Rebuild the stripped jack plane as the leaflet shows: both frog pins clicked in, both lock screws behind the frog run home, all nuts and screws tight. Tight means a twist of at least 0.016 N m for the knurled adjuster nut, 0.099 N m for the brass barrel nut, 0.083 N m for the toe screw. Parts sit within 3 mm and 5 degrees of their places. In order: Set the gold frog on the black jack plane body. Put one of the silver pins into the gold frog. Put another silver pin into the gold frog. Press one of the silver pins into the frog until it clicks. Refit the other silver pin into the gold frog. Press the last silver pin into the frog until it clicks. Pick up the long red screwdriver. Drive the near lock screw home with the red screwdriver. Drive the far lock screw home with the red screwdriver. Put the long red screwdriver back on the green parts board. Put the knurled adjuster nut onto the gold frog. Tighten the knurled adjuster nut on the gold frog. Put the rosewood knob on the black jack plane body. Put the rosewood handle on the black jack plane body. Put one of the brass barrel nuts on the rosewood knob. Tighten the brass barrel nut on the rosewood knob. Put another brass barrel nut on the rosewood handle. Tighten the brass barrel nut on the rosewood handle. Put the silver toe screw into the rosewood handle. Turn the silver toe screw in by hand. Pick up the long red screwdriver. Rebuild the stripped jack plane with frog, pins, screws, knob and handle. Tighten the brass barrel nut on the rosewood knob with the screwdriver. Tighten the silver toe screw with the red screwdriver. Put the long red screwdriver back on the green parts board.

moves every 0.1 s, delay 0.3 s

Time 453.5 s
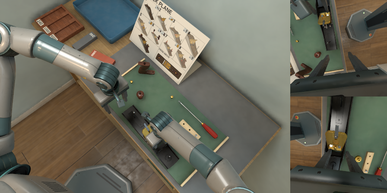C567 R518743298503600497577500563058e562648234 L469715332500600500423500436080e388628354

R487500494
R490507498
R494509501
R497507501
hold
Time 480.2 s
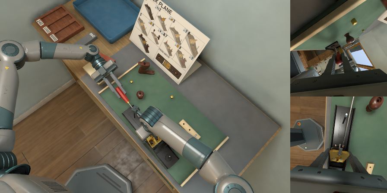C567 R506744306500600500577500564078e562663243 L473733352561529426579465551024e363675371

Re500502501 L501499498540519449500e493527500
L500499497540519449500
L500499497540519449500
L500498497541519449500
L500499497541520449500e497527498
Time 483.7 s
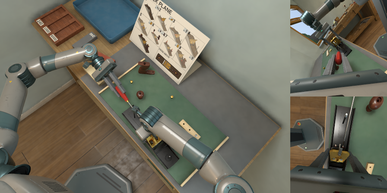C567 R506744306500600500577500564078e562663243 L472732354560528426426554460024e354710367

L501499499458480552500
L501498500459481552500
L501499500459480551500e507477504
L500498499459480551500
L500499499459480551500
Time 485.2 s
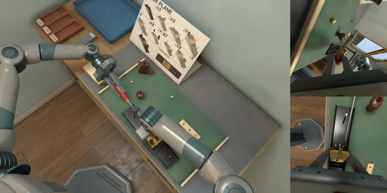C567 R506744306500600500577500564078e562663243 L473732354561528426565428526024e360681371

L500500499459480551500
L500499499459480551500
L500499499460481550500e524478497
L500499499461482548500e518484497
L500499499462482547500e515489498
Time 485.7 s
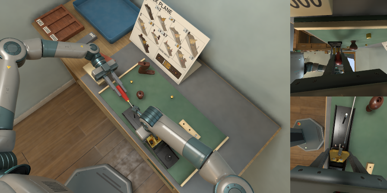C567 R506744306500600500577500564078e562663243 L473733354561528426571524567024e366671371

L500499499462482547500e509496499
L500499499461482548500
L500499499460481549500e515492498
L500499499468485540500
L500499498480491525500
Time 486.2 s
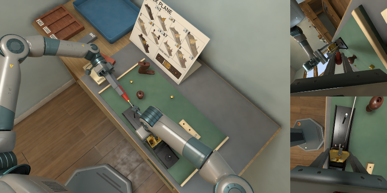C567 R506744306500600500577500564078e562663243 L473733354561529426512589544024e371664370

hold
hold
hold
hold
L499499497500499499500e493508502
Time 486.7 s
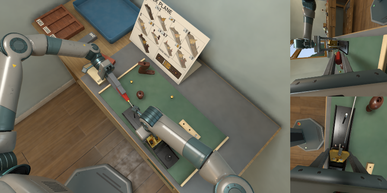C567 R506744306500600500577500564078e562663244 L473733354560529425467594510024e376660369

L498498496501499499500e490507502
L499499495e489509502
L500498496e494508502
L501499497
L500499498
L499499497
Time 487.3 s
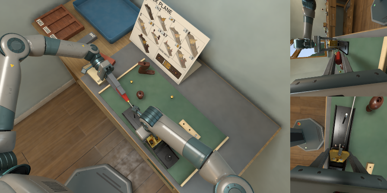C567 R506744306500600500577500564078e562663243 L473733353561529426468594510024e373661369

L498499496e496506501
L498498496e495509502
L498498496e493511502
Le496510502
L501499498
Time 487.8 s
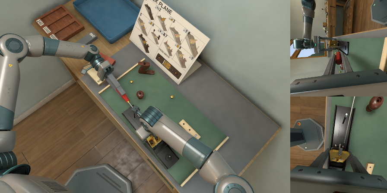C567 R506744306500600500577500564078e562663243 L473733353561529426468594510024e371663369

Le500511502
L502499499
hold
L501499499
hold
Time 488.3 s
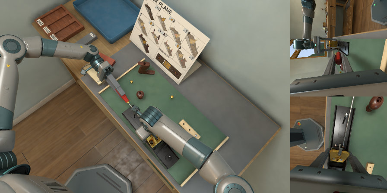C567 R506744306500600500577500564078e562663243 L473733352561529426468594510024e368665370

hold
L501499498514506483500
L501499498528513466500
L501499498538518452500
L500499498541519448500
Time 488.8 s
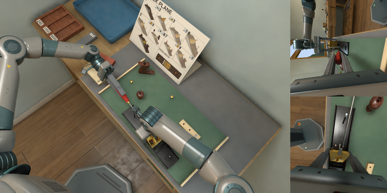C567 R506744306500600500577500564078e562663243 L473733352561529426468594511024e368667370

L500499498542520447500
L500499498543520447500
L500499498543520447500
L500499498542520447500
L500499498542521447500e494527499
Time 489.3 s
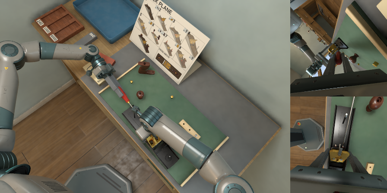C567 R506744306500600500577500564078e562663243 L473733352561529426537572559024e362676371

L500499498543521447500
L500498498543521447500
L500499497543521447500
L500499497543520448500
L500499497543520448500e499525498
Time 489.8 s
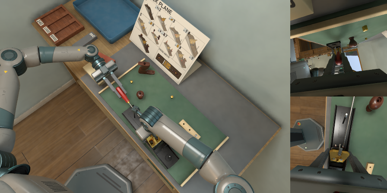C567 R506744306500600500577500564078e563662243 L473733352561529426579483559024e357687371

L501499497543521448500
L501499498543521448500
L501500497543521448500
L501500497543521447500e502524496
L501500497543520447500
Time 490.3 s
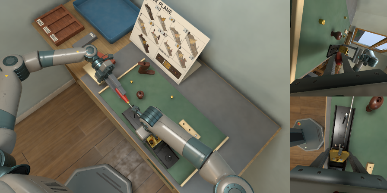C567 R506744306500600500577500564078e563663243 L473732352561529426545411503024e354697370

L501500497543520447500
L501500497543520448500
L501500498543520448500
L501500498543520448500e506523495
L501500498543520447500
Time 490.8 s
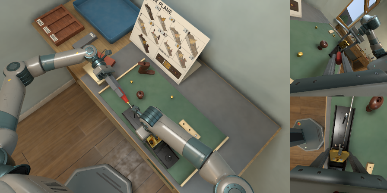C567 R506744306500600500577500564078e562663243 L473733352561528426467424444024e354707368

L501499498544520447500
L501499498544520447500
L501499498544520448500e508522493
L501499498543520448500
L501499498543520448500e509520493
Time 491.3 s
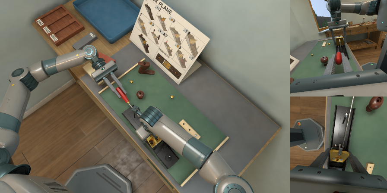C567 R506744306500600500577500564078e562663243 L473733352561528426421510439024e355717366

L501499498543520447500
L501500498543520447500
L501499498541519450500
L501499498529513464500e508513495
L501499498516507480500
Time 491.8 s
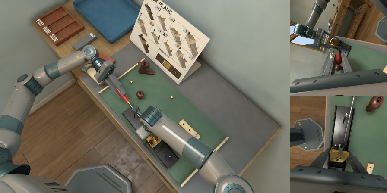C567 R506744306500600500577500564078e562663243 L473733352561529426451587493024e357726363

hold
hold
hold
hold
L500498500498499502500
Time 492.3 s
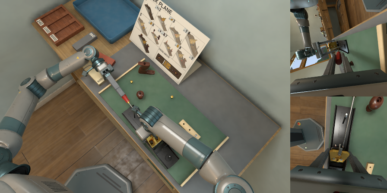C567 R506744306500600500577500564078e562663243 L473733352561528426489596527024e359731361

L498497502494497507500
L497496503483492521500
L496496503471486536500
L497497501463483546500
L498498499459481550500e493479508
L498499498458480551500
L499499498458480552500
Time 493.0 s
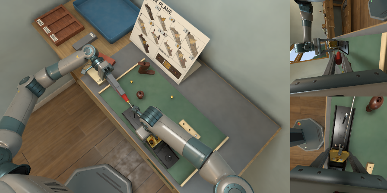C567 R506744306500600500577500564078e562663243 L472732353561528426469594511024e358728362

L498498498457480552500
L499498498457480552500
L499498498457480552500e495477506
L499498498458480552500
L499499498458480552500
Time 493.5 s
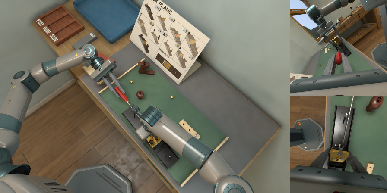C567 R506744306500600500577500564078e562663243 L472732353561528426422538451024e355720365

L499499498458480553500
L499499498458480553500
L499498498458480552500
L499498498458480552500e501477505
L499499498460480549500
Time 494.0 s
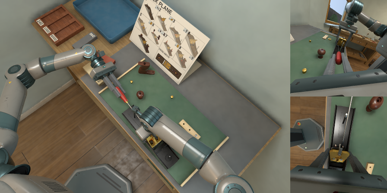C567 R506744306500600500577500564078e562663243 L472732353561528426447445435024e353711367

L499499498471486536500
hold
L500499499
hold
L500499499
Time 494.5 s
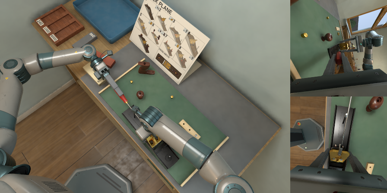C567 R506744306500600500577500564078e562663243 L471732352561528426517404477024e352702369

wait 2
L503500501499499501500
L506502502498499502500
L507502501
L505501499
L503500498
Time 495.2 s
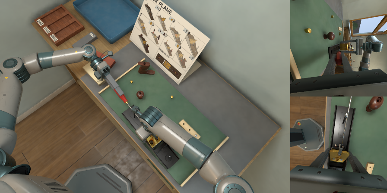C567 R506744306500600500577500564078e562663243 L471732352561529426524404482024e352701369

hold
L500499497
L499499497
L498498496
L498498496
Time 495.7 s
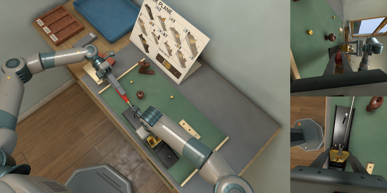C567 R506744306500600500577500564078e562663243 L473733353561528426525405484024e355702369

L499499496
L501499497
L502500499
hold
L502499499
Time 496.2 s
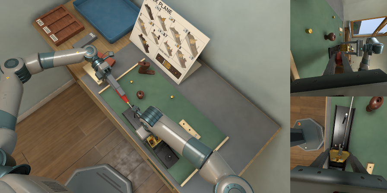C567 R506744306500600500577500564078e562663243 L473733352561529426525405484024e353701369

hold
hold
L501499498510504487500
L501499498519509476500
L501499498518508477500
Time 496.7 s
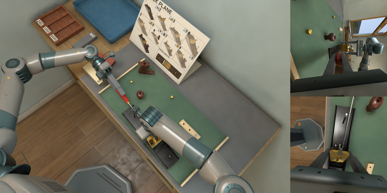C567 R506744306500600500577500564078e562663243 L473733352561528426525405484024e355702369

L501499498511505486500
hold
hold
hold
L500499498505502494500e502501500
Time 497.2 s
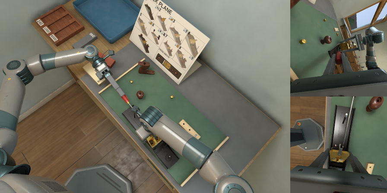C567 R506744306500600500577500564078e562663243 L473733352561529426502406466024e354705369

L500499498509504488500
L500499498513506483500
L501499498514507482500
L501499498514507482500
L501499498514507482500
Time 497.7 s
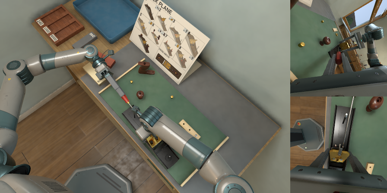C567 R506744306500600500577500564078e562663243 L473733352561529426494409460024e354705369

L500499498514507482500
L500499498515507481500
L500499498515507481500
L500499498514507482500e504506499
L500499499496498505500
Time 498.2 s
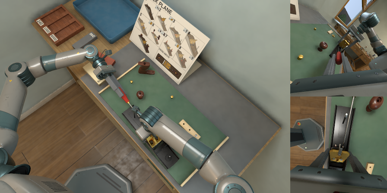C567 R506744306500600500577500564078e562663243 L473733352561528426467424444024e355709368

hold
hold
hold
L500499499500500500500
L498498502
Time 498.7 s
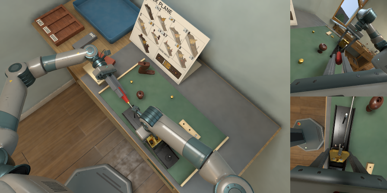C567 R506744306500600500577500564078e562663243 L473733352561528426463428442024e355709368

L493495508
L485492517495498506500
L475487529485493519500
L470485535474488532500
L469483537468485540500
L467484536466484543500
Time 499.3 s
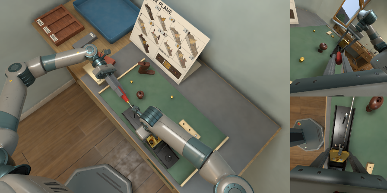C567 R506744306500600500577500564078e562663244 L472732355561528426465426443024e354708368

L465484530466483543500
L468487515465483543500
L478492491465483543500
L494500471465484543500e486483499
L511507461465484543500
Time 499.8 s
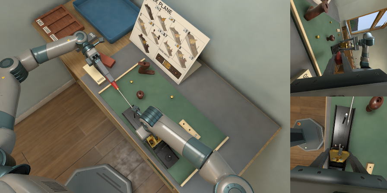C567 R506744306500600500577500564078e562663243 L459726370561528426520404479024e349699369

L524511458465484544500
L530513459465484544500
L529512462465484544500
L523510470465483543500
L515506479465483543500e515483504
